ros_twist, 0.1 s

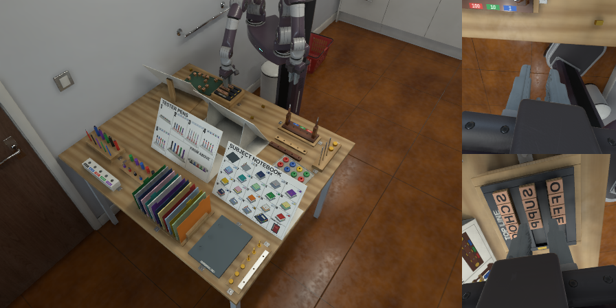R 402 123 116, 0 1 -100, -89 -45 0, 25. L 138 431 269, -1 0 -100, 35 -94 -1, 23. Base. Camera 1012 1646 1420, -24 -59 -77, -91 41 -3

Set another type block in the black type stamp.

right_twist: {linear: {x: 0.008, y: -0.228, z: -0.013}, angular: {x: 0.01, y: 0.00, z: -0.19}}
right_gripper: {position: 0.025}
left_twist: {linear: {x: 0.000, y: 0.000, z: 0.000}, angular: {x: 0.00, y: 0.00, z: 0.00}}
left_gripper: {position: 0.023}
cmd_vel: {linear: {x: 0.000, y: 0.000}, angular: {z: 0.00}}
